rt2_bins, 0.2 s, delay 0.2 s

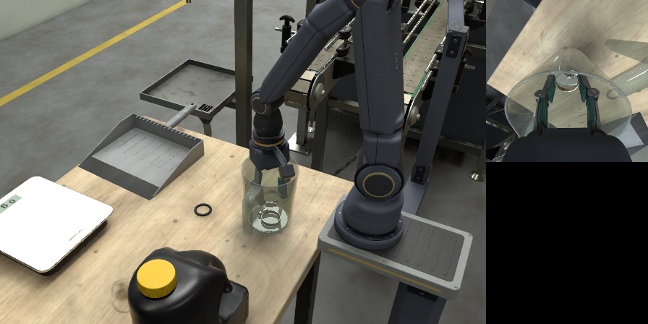R 325 -9 78, -7 0 -100, 64 77 -5, 41. Camera -18 732 782, 39 -70 -60, -88 -48 0

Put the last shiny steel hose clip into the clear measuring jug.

0 128 128 119 128 128 128 120
